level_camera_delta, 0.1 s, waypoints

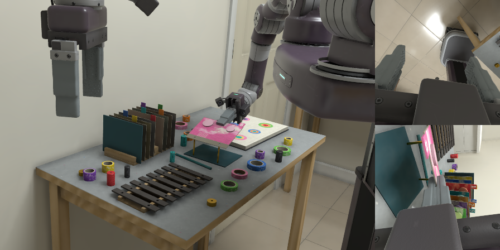R 138 416 1262, -52 36 -77, -20 -93 -30, 1. L -138 154 548, 0 100 0, 8 0 100, 94. Base. Camera 515, 2 32 95, 100 -6 0

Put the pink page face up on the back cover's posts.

R500505499500500500499 L500500500500500500500 B500500500
